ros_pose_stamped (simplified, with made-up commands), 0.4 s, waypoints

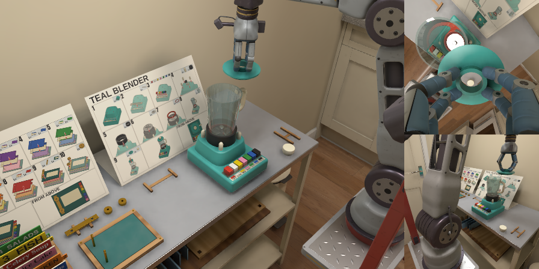R 817 66 345, 1 -1 -100, 70 -71 1, 32, tips 19 -24 146, 18 24 146, -18 23 146, -18 -23 146. Base. Camera 139 881 924, 56 -54 -63, -68 -73 2
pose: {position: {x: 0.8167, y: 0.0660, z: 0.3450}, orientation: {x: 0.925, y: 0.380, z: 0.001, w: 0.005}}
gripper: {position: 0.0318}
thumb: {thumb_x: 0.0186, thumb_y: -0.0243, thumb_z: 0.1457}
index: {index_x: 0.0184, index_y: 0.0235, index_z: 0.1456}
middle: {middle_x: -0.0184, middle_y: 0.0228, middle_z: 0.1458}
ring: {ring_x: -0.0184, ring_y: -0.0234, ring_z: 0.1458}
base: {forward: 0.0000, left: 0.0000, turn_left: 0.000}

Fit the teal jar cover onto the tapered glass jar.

pose: {position: {x: 0.7974, y: 0.1282, z: 0.3281}, orientation: {x: 0.925, y: 0.380, z: -0.001, w: 0.000}}
gripper: {position: 0.0168}
thumb: {thumb_x: 0.0187, thumb_y: -0.0142, thumb_z: 0.1431}
index: {index_x: 0.0184, index_y: 0.0087, index_z: 0.1407}
middle: {middle_x: -0.0184, middle_y: 0.0079, middle_z: 0.1409}
ring: {ring_x: -0.0184, ring_y: -0.0085, ring_z: 0.1408}
base: {forward: 0.0004, left: 0.0000, turn_left: 0.000}
